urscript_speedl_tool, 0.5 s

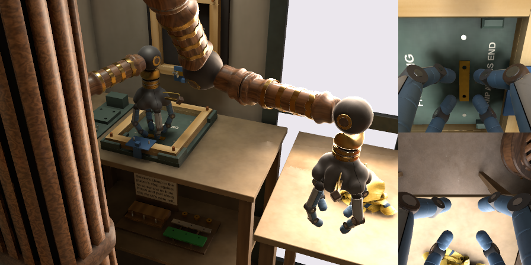R 323 758 840, 0 100 0, -38 0 93, 65, tips 0 -42 179, 42 0 179, 0 42 179, -42 0 179. L -173 856 1415, 0 100 -1, 37 -1 -93, 46, tips 0 33 179, 33 0 179, 0 -33 178, -32 0 179. Base. Camera 895, -1 52 85, 100 1 0

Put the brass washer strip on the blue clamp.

speedl(in_tool([0.000, 0.000, 0.000, 0.00, 0.00, 0.00]), a=5) # right
rq_move(170) # right
set_thumb([0.000, 0.000, 0.000]) # right
set_index([0.000, 0.000, 0.000]) # right
set_middle([0.000, 0.000, 0.000]) # right
set_ring([0.000, 0.000, 0.000]) # right
speedl(in_tool([0.000, 0.000, 0.021, 0.00, 0.00, 0.02]), a=5) # left
rq_move(231) # left
set_thumb([0.000, -0.025, 0.000]) # left
set_index([-0.024, 0.000, 0.000]) # left
set_middle([0.000, 0.025, 0.001]) # left
set_ring([0.025, 0.000, 0.000]) # left
set_base([0.000, 0.000, 0.000])
